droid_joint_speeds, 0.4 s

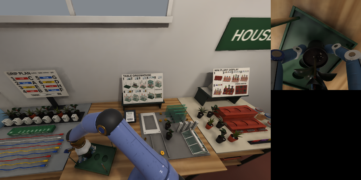R joints -48 50 18 89 -20 45 91, 319 455 59, 0 0 -100, 96 -28 0, 40, tips 0 -30 147, 25 14 147, -23 12 147. Torso joints 584. Base. Camera 27 143 804, 81 -8 -58, -9 -100 0

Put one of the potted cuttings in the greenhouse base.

[0.00, 0.00, 0.00, 0.00, 0.00, 0.00, 0.00, 0.66, 0.000, -0.024, 0.003, 0.023, 0.015, 0.004, -0.024, 0.015, 0.004, 0.000, 0.000, 0.000, 0.000]
